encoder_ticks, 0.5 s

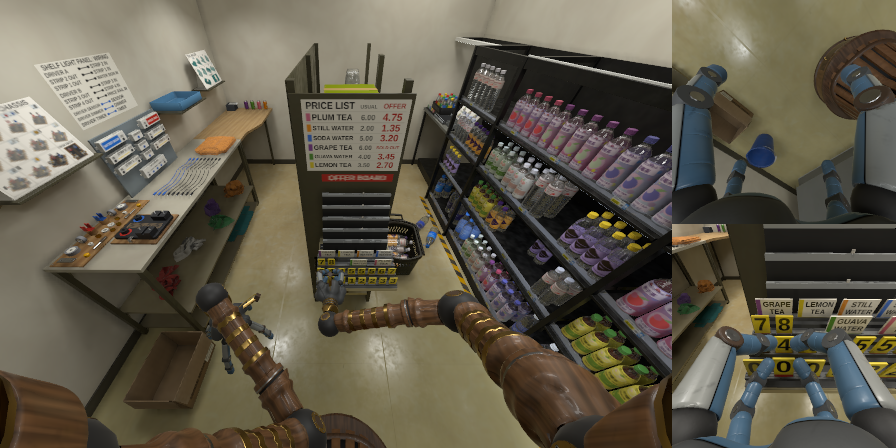R joints 23 49 -121 86 -27 -78 -112, 716 22 85, 94 0 -35, -24 -71 -66, 37, tips 0 -27 176, 25 0 175, 3 30 177, -30 -3 177. L joints 101 -25 -65 121 -24 -108 44, 445 355 98, 0 0 -100, 0 -100 0, 195, tips 0 110 179, 110 0 179, 0 -110 179, -110 0 179. Torso joints 544. Base. Head 0 43. Camera 119 0 974, 73 0 -68, 0 -100 0
2307,2607,667,3026,1736,1165,778,37,0,-27,176,25,0,175,3,30,177,-30,-3,177,3193,1758,1312,3427,1774,819,2546,195,0,110,179,110,0,179,0,-110,179,-110,0,179,544,0,0,2048,2047,2536

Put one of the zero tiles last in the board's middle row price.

2331,2636,661,3101,1722,1117,755,18,0,-24,175,21,0,173,0,21,173,-21,0,173,3193,1758,1312,3427,1774,819,2546,195,0,110,179,110,0,179,0,-110,179,-110,0,179,544,0,0,2048,2046,2537
